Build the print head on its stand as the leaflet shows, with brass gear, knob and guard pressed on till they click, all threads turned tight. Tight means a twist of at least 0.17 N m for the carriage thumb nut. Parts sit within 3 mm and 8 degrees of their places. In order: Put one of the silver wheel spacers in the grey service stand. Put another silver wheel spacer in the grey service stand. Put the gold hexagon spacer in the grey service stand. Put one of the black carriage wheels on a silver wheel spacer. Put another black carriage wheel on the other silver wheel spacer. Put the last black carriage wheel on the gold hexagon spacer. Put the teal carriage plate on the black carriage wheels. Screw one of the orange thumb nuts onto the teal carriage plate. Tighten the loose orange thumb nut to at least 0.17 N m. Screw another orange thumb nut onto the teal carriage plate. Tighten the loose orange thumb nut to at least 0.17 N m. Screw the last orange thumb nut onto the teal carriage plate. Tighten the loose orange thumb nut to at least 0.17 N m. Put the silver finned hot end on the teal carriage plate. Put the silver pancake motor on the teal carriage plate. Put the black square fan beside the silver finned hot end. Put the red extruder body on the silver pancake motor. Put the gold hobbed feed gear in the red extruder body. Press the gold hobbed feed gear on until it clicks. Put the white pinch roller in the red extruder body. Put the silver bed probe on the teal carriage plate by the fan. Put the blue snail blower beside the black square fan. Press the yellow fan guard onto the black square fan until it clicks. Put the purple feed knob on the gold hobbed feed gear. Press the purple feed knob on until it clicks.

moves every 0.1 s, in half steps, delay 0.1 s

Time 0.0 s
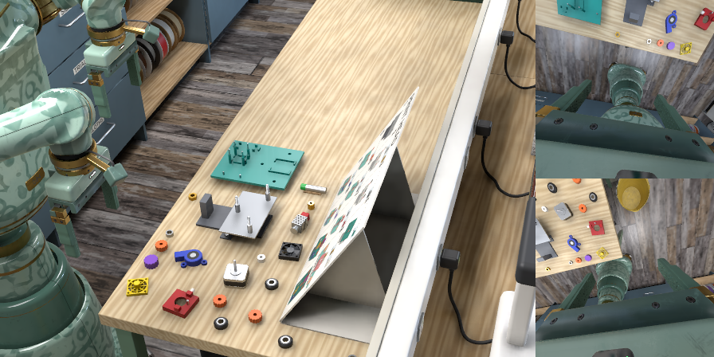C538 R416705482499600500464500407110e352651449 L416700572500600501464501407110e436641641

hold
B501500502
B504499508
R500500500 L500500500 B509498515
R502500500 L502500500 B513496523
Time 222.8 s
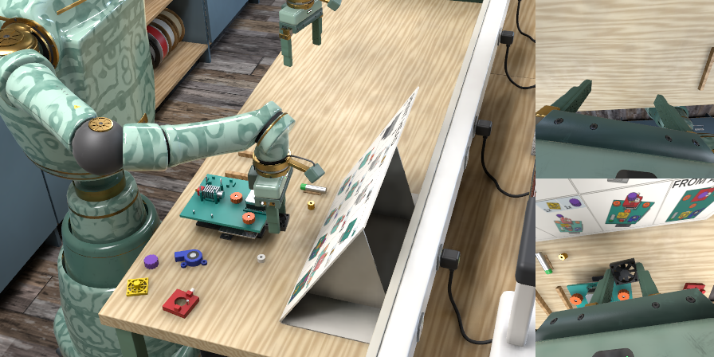C538 R484744529500600499477499403039e417677501 L506731663500600500440500420110e472672727

R417486555502506502500
R426484566500508502500
R433482575500510502500
R436480579502510502500
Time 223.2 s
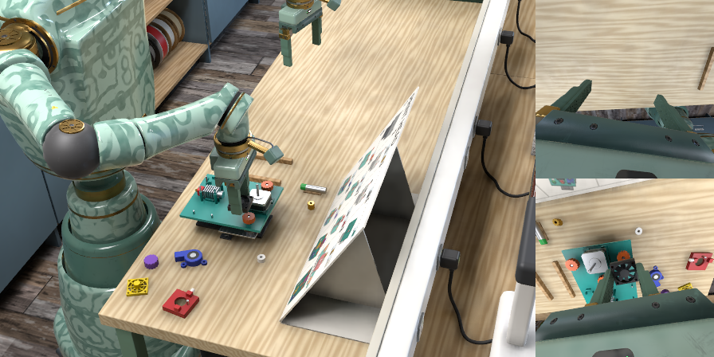C538 R467741541500600499472499404039e411673497 L506731663500600500440500420110e472672727

R443482574502508502500
R452488563
R469504541500502500500
R483520522
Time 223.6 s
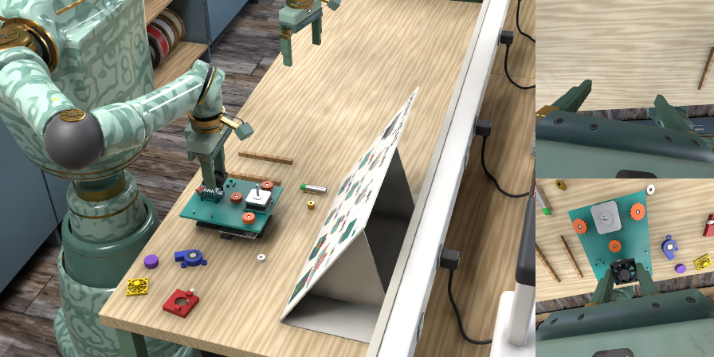C538 R456738555499600499467499406039e414671499 L506731663500600500440500420110e472672727

R491518509
hold
hold
hold
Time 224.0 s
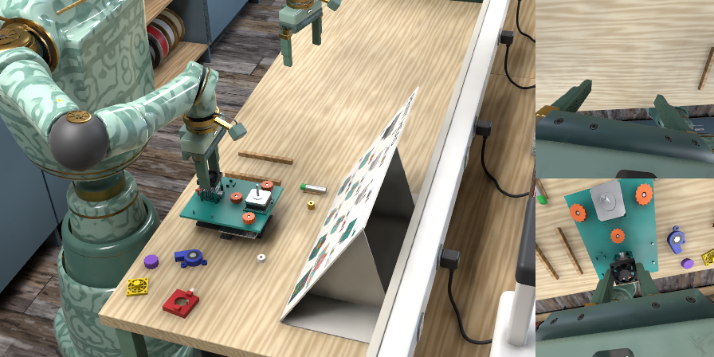C538 R454740557500600499467499406039e414672499 L506731663500600500440500420110e472672727

R500500500
R500502500
R500504500
R498506500
R498508500
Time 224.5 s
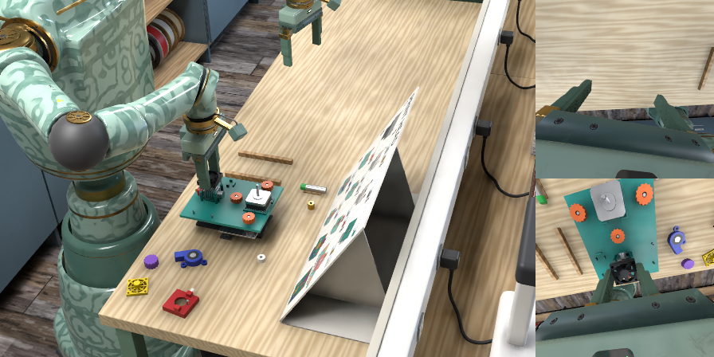C538 R455741557499600499467499406039e414673499 L506731663500600500440500420110e472672727

R498510500
R500510500
R500510502
R500510502
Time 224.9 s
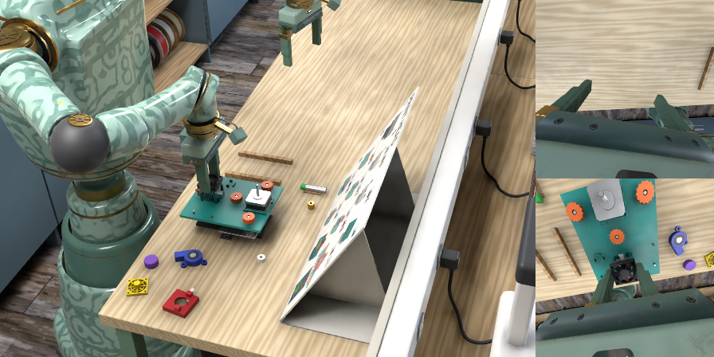C538 R455743557499600499467499406039e414674499 L506731663500600500440500420110e472672727

R500510500500502500500
R498508500
hold
hold
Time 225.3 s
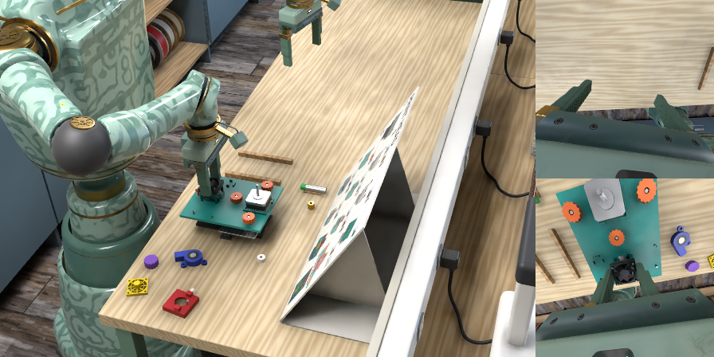C538 R455745557499600499466499406039e414675499 L506731663500600500440500420110e472672727

hold
R500500500500500500510
R500500500500500500507
hold
hold
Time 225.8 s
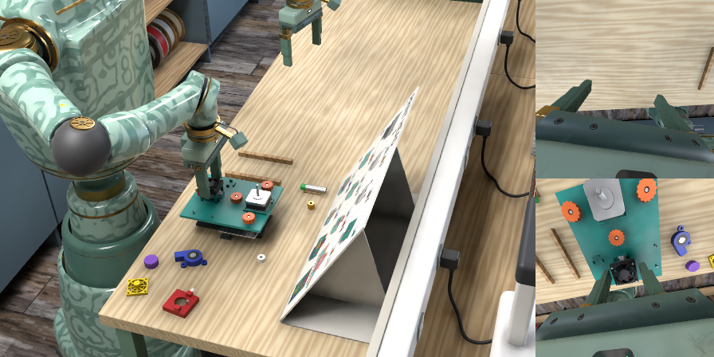C538 R455745557499600500466499406046e414675499 L506731663500600500440500420110e472672727

hold
hold
R498468496500498500500
R496444485500492500503
R489458454500476500500
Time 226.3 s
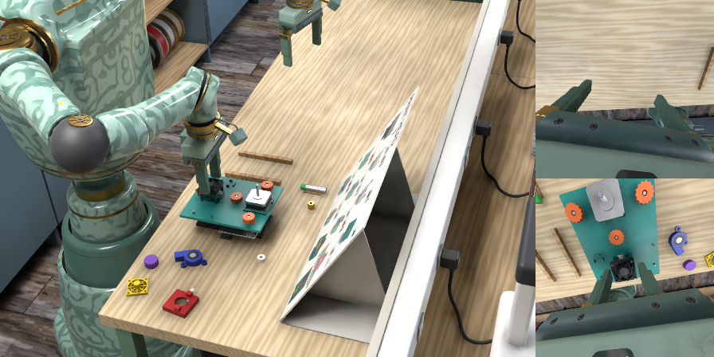C538 R455741556499600500467499406046e414674499 L506731663500600500440500420110e472672727

R483490423500458500503
R479512409500446500500
R479522409500440500500
R482526417500438500500
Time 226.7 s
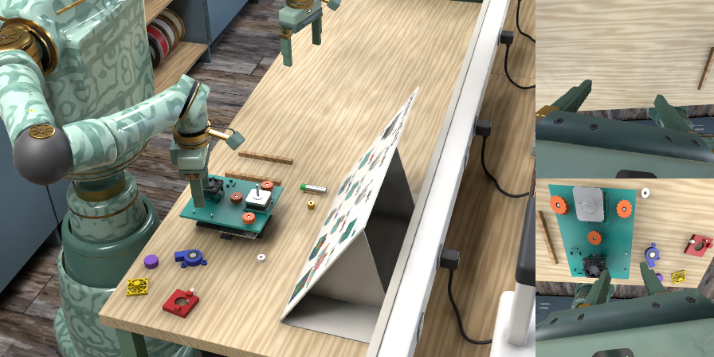C538 R451740538500600500505500400052e397674490 L506731663500600500440500420110e472672727

R483526421498436500505
R483524423498436500500
R483524423500438502503
R483524421500438500500
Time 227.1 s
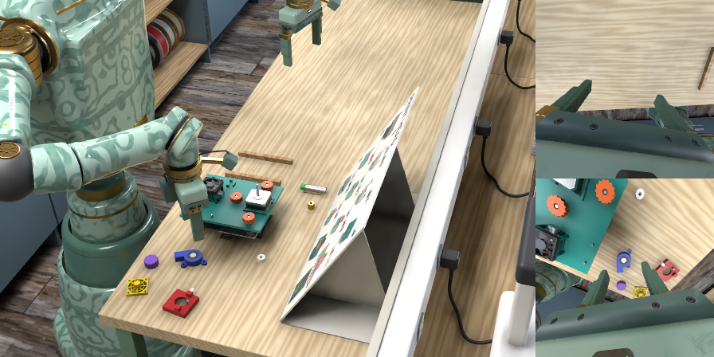C538 R447746522499600501549501413060e385678487 L506731663500600500440500420110e472672727

R482526417498438500503
R482526415498440500500
R482526415500446500500
R484526428500460498500
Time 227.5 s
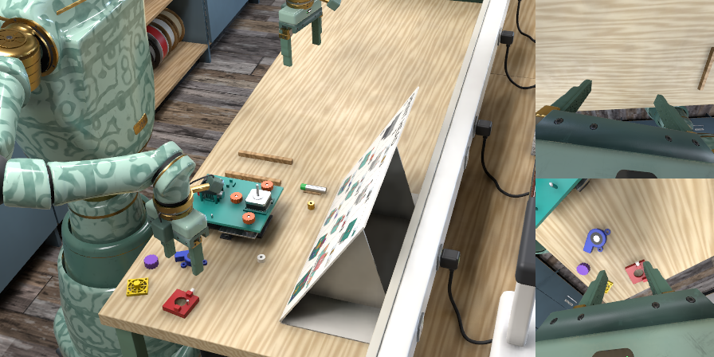C538 R443752504498600501581502442063e376680486 L506731663500600500440500420110e472672727

R488524448498474498500
R493512473498486500500
R497502492498494500503
R500500500
